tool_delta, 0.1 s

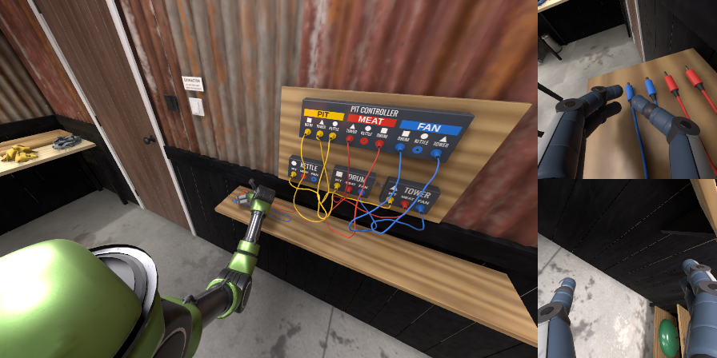R 379 778 110, 61 47 64, 67 -74 -9, 126, tips 0 -75 146, 12 74 147, -12 74 147. L -149 615 713, -77 51 39, 59 32 74, 11, tips 0 14 145, 12 -14 146, -12 -14 146. Base. Head 27 34. Camera 1515, 0 57 82, 100 0 0

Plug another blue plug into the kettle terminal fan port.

R500500500t500500500i500500500m500500500 L501505528501499499502t500502501i500499500m500500500 B500500500
